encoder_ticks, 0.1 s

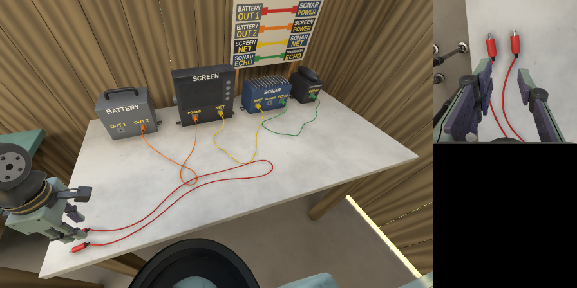R joints -114 102 74 131 75 95 70, 466 264 884, 1 7 -100, 100 1 1, 32. Torso joints 592. Base. Head -17 47. Camera 232 -24 1322, 66 -20 -73, -30 -95 0
754,3204,2892,3537,2900,3130,2849,32,592,0,0,2048,1852,2577

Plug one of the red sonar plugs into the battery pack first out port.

707,3197,2910,3533,2912,3124,2836,32,592,0,0,2048,1852,2577
